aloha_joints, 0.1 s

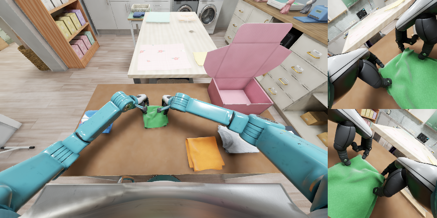R joints 55 20 -74 91 22 -62 68, 521 -1 828, 0 20 -98, 99 16 3, 26, tips 15 18 124, 15 75 125, 6 43 74. L joints 34 25 -42 98 22 -64 40, 527 104 829, 0 -20 -98, -99 14 -3, 26, tips 15 -19 124, 15 -76 125, 6 -44 74. Torso joints 320. Base. Head 0 54. Camera 136 0 1365, 58 0 -81, 0 -100 0
[0.595, 0.429, -0.739, 1.717, 0.384, -1.124, 0.707, 0.27, 0.015, -0.019, 0.124, 0.015, -0.076, 0.125, 0.006, -0.044, 0.074, 0.965, 0.343, -1.299, 1.590, 0.376, -1.076, 1.192, 0.27, 0.015, 0.018, 0.124, 0.015, 0.075, 0.125, 0.006, 0.043, 0.074, 0.320, 0.000, 0.000, 0.000, -0.001, 0.949]

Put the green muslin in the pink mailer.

[0.594, 0.426, -0.741, 1.708, 0.383, -1.120, 0.705, 0.27, 0.015, -0.018, 0.124, 0.015, -0.076, 0.125, 0.006, -0.044, 0.075, 0.958, 0.336, -1.300, 1.581, 0.363, -1.076, 1.202, 0.27, 0.015, 0.018, 0.124, 0.015, 0.076, 0.125, 0.006, 0.043, 0.075, 0.320, 0.000, 0.000, 0.000, -0.002, 0.949]
